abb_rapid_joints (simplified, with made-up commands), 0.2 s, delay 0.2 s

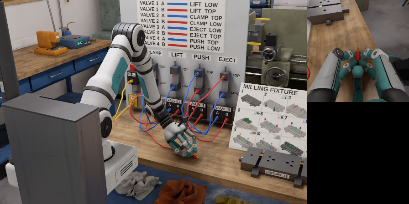R joints -3 46 110 123 -60 117, 496 -159 27, -19 -74 -64, -44 65 -62, 21, tips 0 -24 147, 23 -7 146, 7 7 145, 12 -17 93, -9 -4 145. Torso joints 716. Base. Camera -719 -664 799, 81 45 -38, 47 -88 -3
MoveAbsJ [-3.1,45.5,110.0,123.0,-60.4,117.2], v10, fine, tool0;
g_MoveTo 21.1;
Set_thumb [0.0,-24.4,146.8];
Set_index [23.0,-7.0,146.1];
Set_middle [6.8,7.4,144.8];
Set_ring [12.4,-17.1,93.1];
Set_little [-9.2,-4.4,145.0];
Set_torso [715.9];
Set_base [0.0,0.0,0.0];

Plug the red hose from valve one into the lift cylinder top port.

MoveAbsJ [-3.1,43.5,110.7,123.7,-61.2,115.7], v40, fine, tool0;
g_MoveTo 6.0;
Set_thumb [0.0,-24.6,146.8];
Set_index [23.3,-7.1,146.2];
Set_middle [-0.9,-0.1,138.6];
Set_ring [12.0,-16.7,94.0];
Set_little [0.8,2.9,137.8];
Set_base [-0.1,0.0,0.0];
